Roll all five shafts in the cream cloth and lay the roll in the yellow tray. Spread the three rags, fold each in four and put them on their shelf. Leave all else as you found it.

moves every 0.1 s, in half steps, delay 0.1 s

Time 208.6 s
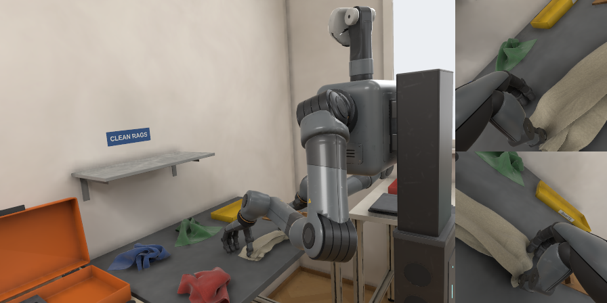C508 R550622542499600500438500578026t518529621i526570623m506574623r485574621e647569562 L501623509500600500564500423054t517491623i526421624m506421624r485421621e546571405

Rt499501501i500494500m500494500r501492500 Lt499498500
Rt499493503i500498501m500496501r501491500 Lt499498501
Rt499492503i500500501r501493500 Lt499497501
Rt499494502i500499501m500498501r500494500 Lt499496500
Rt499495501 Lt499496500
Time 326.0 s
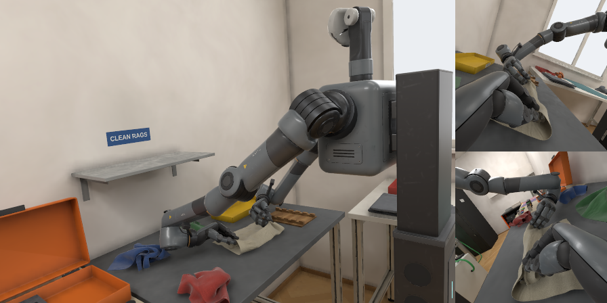C508 R532615554542538418412494453000t515543624i524549625m506555627r487548621e592544578 L494616515587542476462528412000t516458624i524445626m506449627r487452621e503555470

R502506498 L502506498502500502500
R502506498498500498500 L502506498
hold
hold
hold
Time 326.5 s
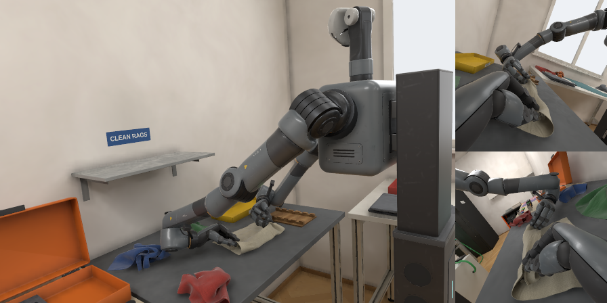C508 R532615554542537417412495453000t515543624i524549625m506555627r487547620e592546576 L495617515587543476462528412000t516458624i524445626m506449627r487451622e503555470

hold
hold
hold
hold
hold
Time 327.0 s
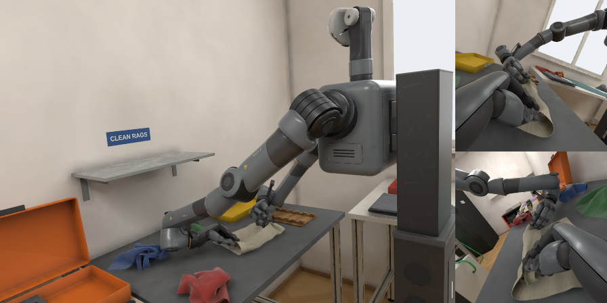C508 R532615554542537417412495453000t515543624i524549625m506555627r487547620e592546576 L495617515587543476462528412000t516458624i524445626m506449627r487451622e503555470

R500502500 L498502502e500496508
Le504516490
L500500500e511536468
Re507500514 L500498498e512542462
Re509500518 Lr500501499e508540464
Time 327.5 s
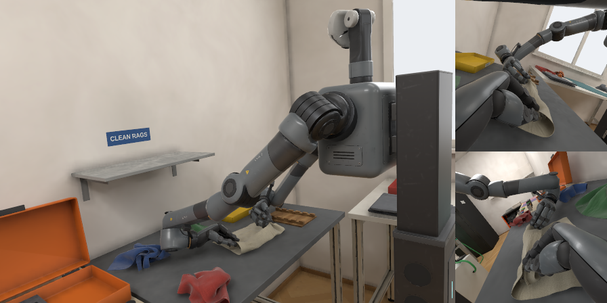C508 R532616554542537417412495453000t515543624i524549625m506555627r487547620e593546578 L495617515587543476462528412000t516458624i524445626m506449627r487451622e505561465

Re507496522 L500500500500500500500e507542466
Re507496524 L500500500e507542468
Re509498522 Le505542470
Re509500522 Le505542472
Re509502520 Le503542474
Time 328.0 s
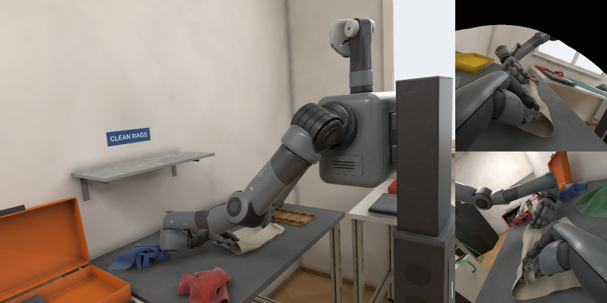C508 R532616554542537417412495453000t515543624i524549625m506555627r487547620e595545584 L495618515587544476461528412000t516458624i524445626m506449627r487451621e506572457

Re509504520 Le503540476
Re509504518 Le503540480
Re509506516 L500498500e503540482
Re509506514 Le501538482
Re509506514 Le499536484
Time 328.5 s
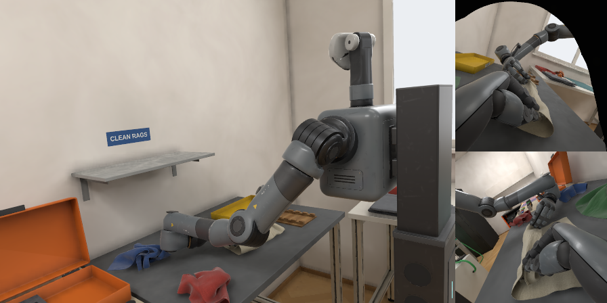C508 R532616554542537417412495453000t515543624i524549625m506555627r487548620e598546589 L494617515587544476462528412000t516458624i524445626m506449627r487452621e507583451

Re507508512 Le499534488
Re508508510 Le500530490
Re508508508 Le500526492
R500500500e506508506 L500500498e498524492
Re504506506 L500502498e498522494
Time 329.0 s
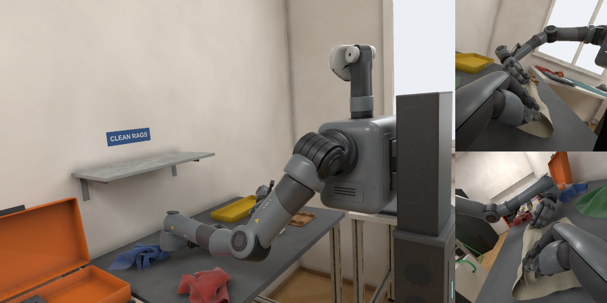C508 R532616554542537417412495453000t515543624i524549625m506555627r487548620e600548592 L495617515587544476462528412000t516458624i524445626m506449627r487452621e507591448

Re504504504 Le498518496
hold
R500502500e502504502 Le500508500
hold
hold
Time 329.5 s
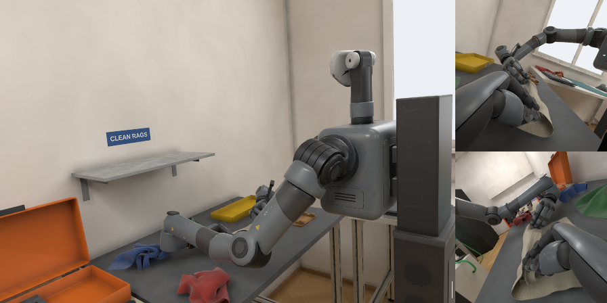C508 R532616554542537417412495453000t515543624i524549625m506555627r487548620e601549593 L495618515587543476462528412000t516458624i524445626m506449627r487452621e507594447

hold
hold
hold
R502500502 L498500500
R502500504 L496500500e488492495
R500500506 L496500502e484488493
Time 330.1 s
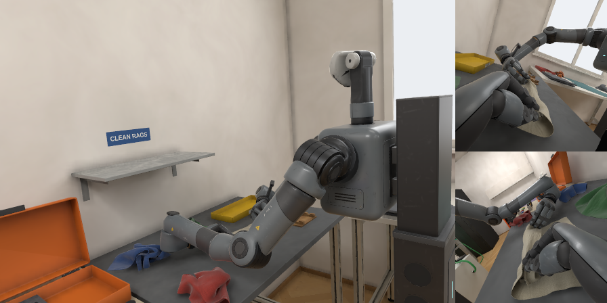C508 R532616554542537417412495453000t515543624i524549625m506555627r487548621e601549593 L494618515587544476462528412000t516458624i524445626m506449627r487451621e506594447

R498500508 L496500502e486490497
R496500506 L494500504e488490499
R496500504 L496498504e488490501
R496498506 L496500502e490490500
R498500506 L496500502e490490500
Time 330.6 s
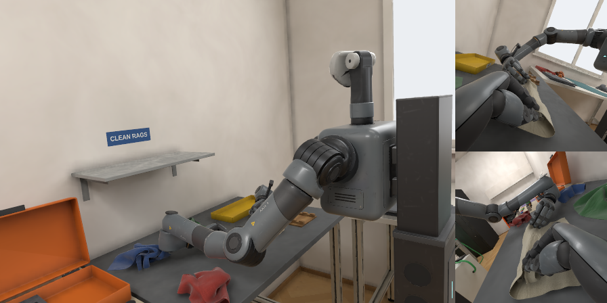C508 R531616556542537417412495453000t515543624i524549625m506555627r487548621e600550592 L493618516587543476462528412000t516458624i524445626m506449627r487452621e503591447

Le492494502
hold
hold
hold
hold
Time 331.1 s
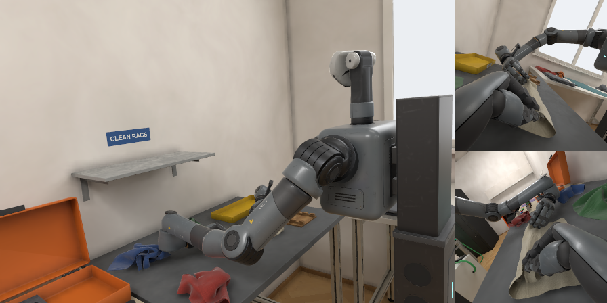C508 R531616556542537417412495453000t515543624i524549625m506555627r487548621e600550592 L493617516587543476462528412000t516458624i524445626m506449627r487452621e502590447

R500494500 L500494500
R500490500 L500490498e492494490
R502488498 L502488498e489490488
R502488498 L502488498e491490488
R502488500500502500500 L502486498e491492488
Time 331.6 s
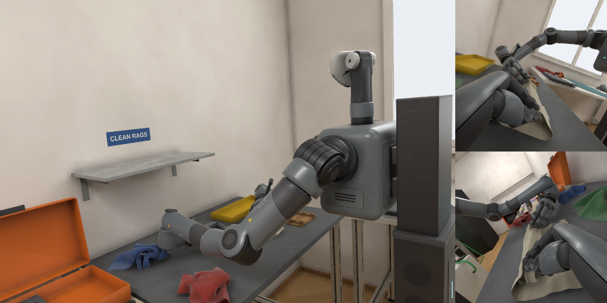C508 R531614556542537417412495453000t515543624i524549625m506555627r487548621e600548593 L493615516587544476462528412000t516458624i524445626m506449627r487452621e500588444

R502490500 L502488498e490492490
hold
L500498500
R500500500
hold
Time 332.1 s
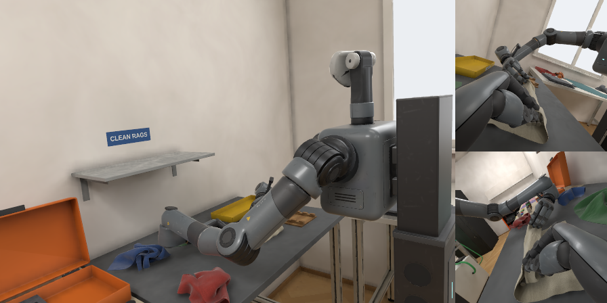C508 R531612555542537417412495454000t515543624i524549625m506555627r487548621e601547593 L493613516587544476462528412000t516458624i524445626m506449627r487452621e499587443

hold
hold
R500502500 L500502500
R500506500 L500504500e492492500
R500506502 L498506500e488488499
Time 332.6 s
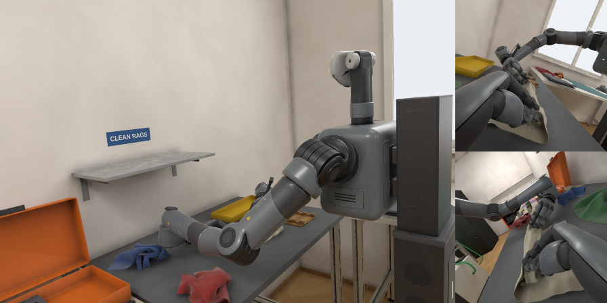C508 R531613555542537417412495453000t515543624i524549625m506555627r487548621e601548593 L493614516587544476462529412000t516458624i524445626m506449627r487452621e499587443

R498506502 L496506500e490490502
R498506502 L498506502e494494504
R498504504 L498504504
R498502506 L496504504
R496502506 L496502504
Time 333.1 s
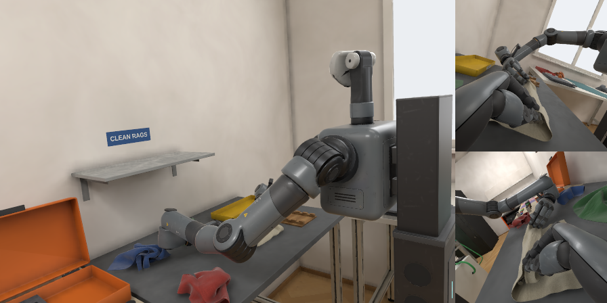C508 R531614556542537417412495453000t515543624i524549625m506555627r487548621e600549592 L492615516587544476462528412000t516458624i524445626m506449627r487452621e497585444

R496502506 L496502504
R496502504 L496502506
R496502504 L496500506
R496500506 L496500504
R498500504
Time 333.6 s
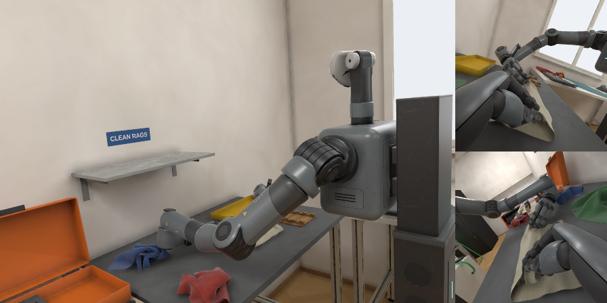C508 R529615558542537417412495453000t515543624i524549625m506555627r487548621e599550591 L491616518587544476462528412000t516458624i524445626m506449627r487452621e497585446

hold
hold
hold
L498500500
hold
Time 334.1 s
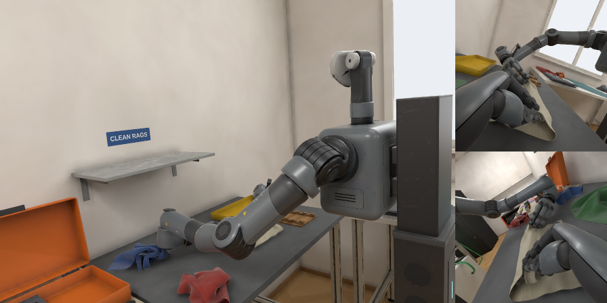C508 R529615557542537417412495453000t515543624i524549625m506555627r487548621e599550591 L491616518587544476462528412000t516458624i524445626m506449627r487452621e497585446

hold
hold
hold
hold
hold
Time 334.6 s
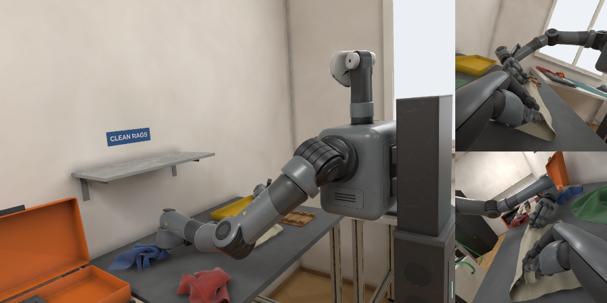C508 R529615557542537417412495454000t515543624i524549625m506555627r487548621e599550591 L491616518587544476462528412000t516458624i524445626m506449627r487452621e497585446

R500500500504498504500 L500500500504502504500
R500500500508498508500 L500500500508502508500
R500498500511498512500 L500500500509500512500
R500498500513500515500 L500500500511500514500
R500498500515500515500 L500498500513500515500
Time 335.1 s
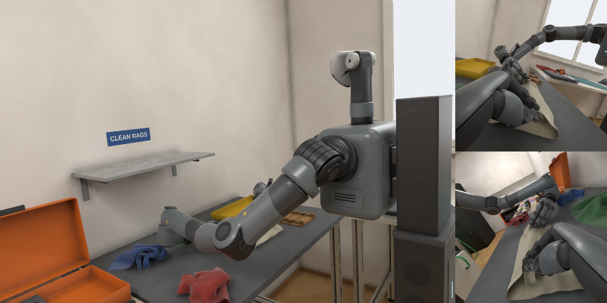C508 R529615557539547421413491452000t515543624i524549625m506555627r487548621e600548593 L491616518583552479459531414000t516458624i524445626m506449627r487452621e497585444

R500498502515498515500 L502500500513500515500
R500500500515498515500 L502500500513500515500
R500500500515500515500 L500500502513500515500
R500500500515500517500 L500500500515500513500
R500500502515500517500 L500500500515498513500
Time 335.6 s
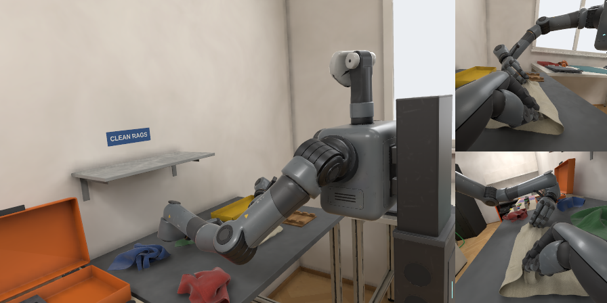C508 R529616558531563429415485450000t515543624i524549624m506555627r487548621e605543595 L491617519575565487454537419000t516458624i524445626m506449627r487452621e498586440

R500500500513500515500 L500500500513498513500
R500500500513500515500 L500500500513500515500
R502500500515500515500 L500502500513500515500
R502500500515500515500 L502500500513500513500
R500500500513500515500 L502502498511500512500
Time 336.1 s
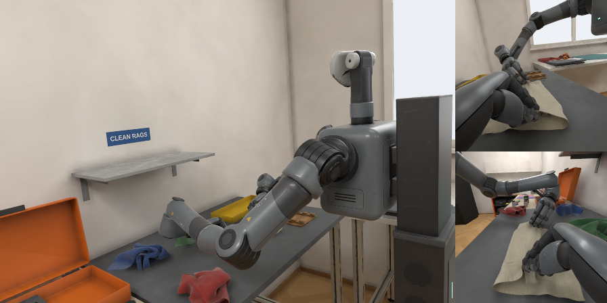C508 R528616558521576439417480447000t515543624i524549624m506555627r487548621e610540597 L490617519566575497449541424000t516458624i524445626m506449627r487452621e499587436

R500500500513500515500 L500502498511500514500
R502502500515500515500 L500500500513500515500
R502502500515500515500 L502500500513500513500
R502500500513500515500 L502502500513500513500
R502502500513500515500 L502502498513500513500
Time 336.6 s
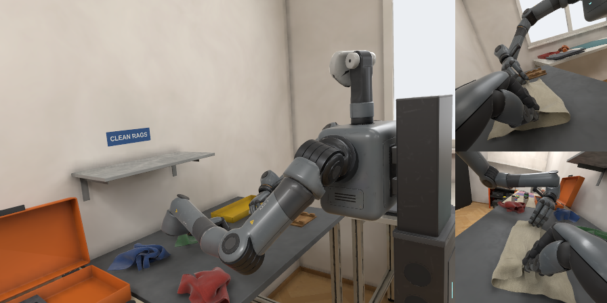C508 R528617558510586449421476444000t515543624i524549624m506555627r487548621e615538598 L490618519555583506444542429000t516458624i524445626m506449627r487452621e501588431

R502502500513500515500 L500502498513500513500
R502500500513500515500 L500502498513500513500
R500500500511502512500 L500502500510500510500
R500502500508502508500t506533484i499483492m500487493 L500500500508500506500t505468484i498522490
R500502500504500504500t504522490i499494497m500493495r500505501 Lt503478490i499514494m500506495r500495501
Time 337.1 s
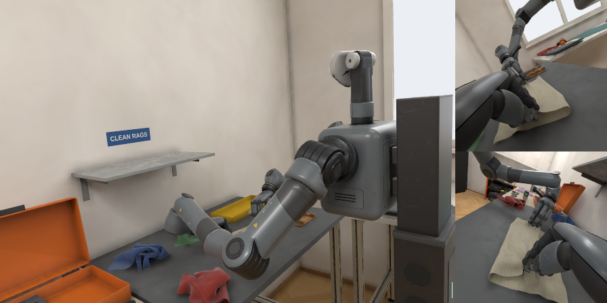C508 R528617558499591459423473442000t515543624i524549624m506555626r487548621e620537599 L490619519547587515440544434000t516459624i524445626m506449627r487452621e503589428

Rt502500498i501506500m500505498r499514501 L500500500502500502500t501499497i500497499m500493498r499486501
Rt502486500i502516500m500511499r498517500 Lt501514500i501493498m500485499r498483500
Rt502484500i502517501m500512499r499511500 Lt500518500i501488499r499489500
Rt501483500i501513500r499508500 Lt500516501i501488500m500489500r499492500
Rt500491500m500503500 Lt500506500i501493500m500495499
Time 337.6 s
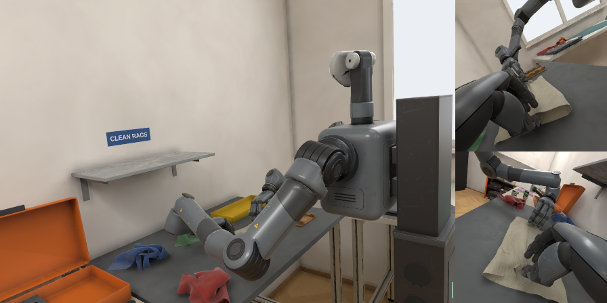C508 R528618558498591459423473442022t517529623i525567625m506568625r486565621e621537599 L490619519546587516439544434023t517474624i525434625m506433625r486435621e504589427

Ri500501499 Li500498500m500498499
Rt500499500
hold
hold
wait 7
R508490508t500499500i500501500m500501499r500501500 L488492491498500500500t500501500i500499500r500499499
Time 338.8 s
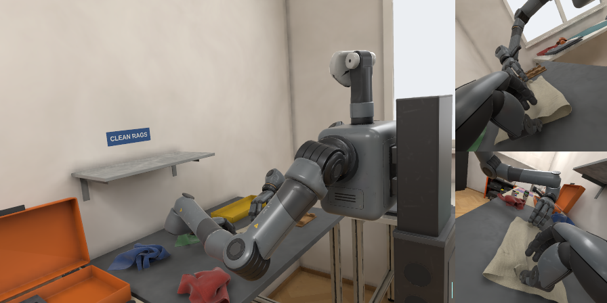C508 R528618558499591459423473442027t517525623i525568624m506568625r486568621e621537599 L490619519546587516439544434027t517475623i525432625m506432624r486432621e504589427

R513478517502500498500 L477482485496500502500
R505470518506500494500m500501500e498460500 L476472495494500508500r500499500e478478497
R491470516510500490500 L484470507489500514500
R481478515514500491500 L489480520489500516500
R477490515516498495500 L495492528491500518500
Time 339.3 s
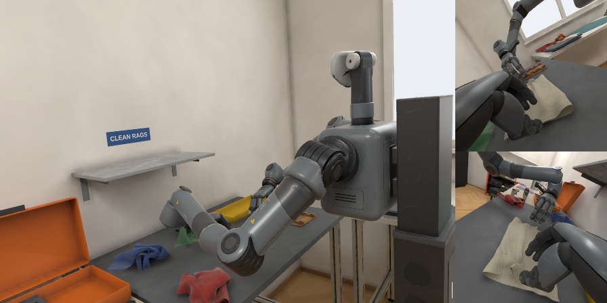C508 R528611563504594466422482440028t517525623i526569624m506570625r485569621e619528598 L485613519538592509436534431028t517475623i526431625m506432624r485431621e499584428

R479500513516498499500 L499500532493500518500
R481504513516498501500 L501504534495500520500
R482506511518498503500 L503506532497502520500
R479506513518498505500 L503506532497502520500
R482508511518496505500 L503506534497502518500
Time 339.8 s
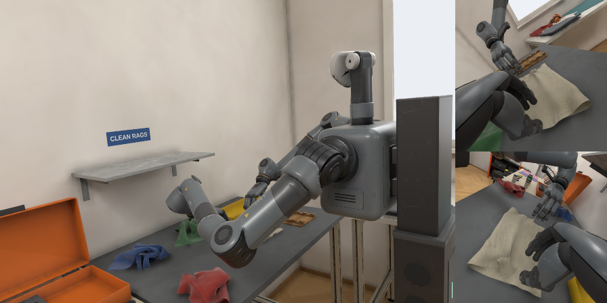C508 R523613567503598480423490437028t517525623i526569624m506570625r485569621e613525597 L484614527523597505431520430028t517475623i526431625m506432624r485431621e496582434

R482508511518496503500 L505506534497502518500
R481508513516496503500 L503508534497502520500
R482506511516496505500 L503508532497502520500
R486506509514498505500 L503504528497502516500
R490504508512498503500 L503504522497502514500
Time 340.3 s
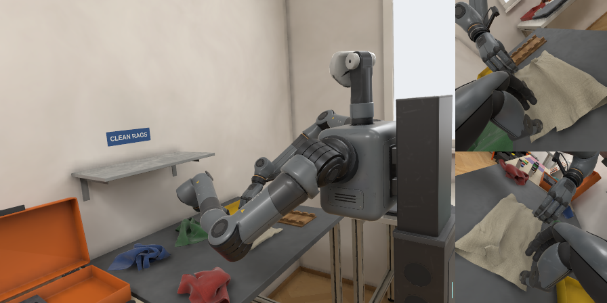C508 R517615571500600496426497433028t517525623i526569624m506570625r485569621e608523595 L484616536506600501427505431028t517475623i526431625m506432624r485431621e494581441

L501502512
R498500502
hold
hold
R500506498500496500500 L498506500
R500512496500490500500 L494514502
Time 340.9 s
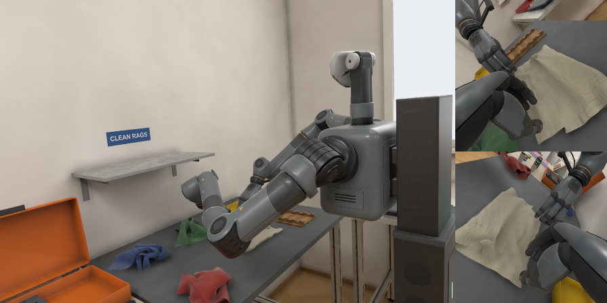C508 R517616571499600499427499432028t517525623i526569624m506570625r485569621e607523595 L484617538501600500427501432028t517475623i526431625m506432624r485431621e494581442

R498516494500490500500 L494518502
R498516494500490500500 L494516502502498500500
R500516496500490500500 L496514502
R500512496500490500500 L496512502
hold
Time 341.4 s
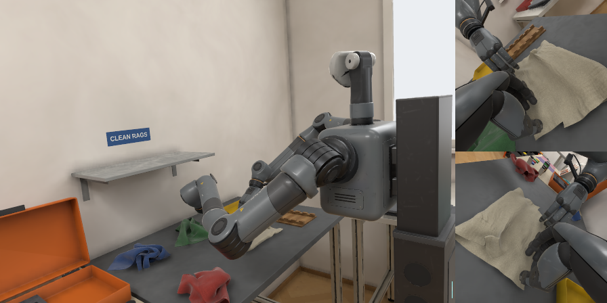C508 R516620570500600499433499425028t517525623i526569624m506570625r485569621e605527595 L483621539501600501428501431028t517475623i526431625m506432624r485431621e495582443

R500502500
hold
hold
R500500500 L500502500
R500508500 L500508500
R500514498 L500514500
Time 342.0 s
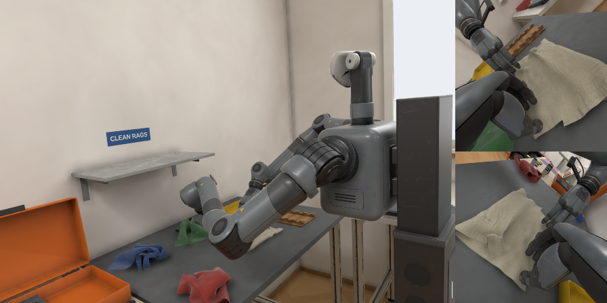C508 R516620570500600499435499424028t517525623i526569624m506570625r485569621e604528595 L482622539501600501428501431028t517475623i526431625m506432624r485431621e495582443

R500514498 L500514500
R500510500 L500514498
R498510502 L500512498
R498510502
R500512500 L500510500
